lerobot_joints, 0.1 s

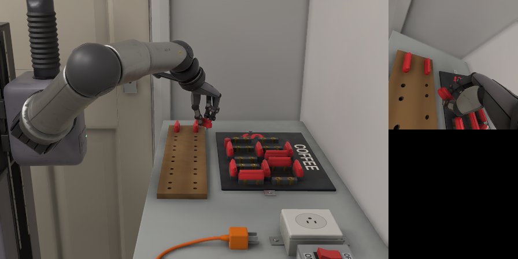R joints 140 44 62 121 -75 -49 34, 430 -7 60, 0 1 -100, 77 64 1, 9, tips 13 28 104, 20 49 105, 5 49 105, -8 35 48. Torso joints 600. Base. Camera 364 -1133 426, 3 94 -33, 100 -4 0
{"j1.pos": 139.7, "j2.pos": 44.1, "j3.pos": 62.3, "j4.pos": 120.6, "j5.pos": -75.3, "j6.pos": -49.4, "j7.pos": 34.1, "grip.pos": 11, "thumb_x.pos": 13.0, "thumb_y.pos": 27.7, "thumb_z.pos": 103.8, "index_x.pos": 19.7, "index_y.pos": 49.2, "index_z.pos": 105.0, "middle_x.pos": 5.5, "middle_y.pos": 48.8, "middle_z.pos": 104.9, "ring_x.pos": -8.5, "ring_y.pos": 34.7, "ring_z.pos": 47.8, "t1.pos": 600.3, "forward.pos": 0.0, "left.pos": 0.0, "turn_left.pos": 0.0}

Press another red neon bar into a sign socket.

{"j1.pos": 127.5, "j2.pos": 47.1, "j3.pos": 69.1, "j4.pos": 107.7, "j5.pos": -60.3, "j6.pos": -51.9, "j7.pos": -5.9, "grip.pos": 0, "thumb_x.pos": 14.9, "thumb_y.pos": 45.4, "thumb_z.pos": 97.3, "index_x.pos": 18.6, "index_y.pos": 40.6, "index_z.pos": 101.7, "middle_x.pos": 4.6, "middle_y.pos": 40.3, "middle_z.pos": 101.0, "ring_x.pos": -8.4, "ring_y.pos": 34.6, "ring_z.pos": 47.9, "t1.pos": 600.3, "forward.pos": -0.2, "left.pos": 0.1, "turn_left.pos": 0.0}
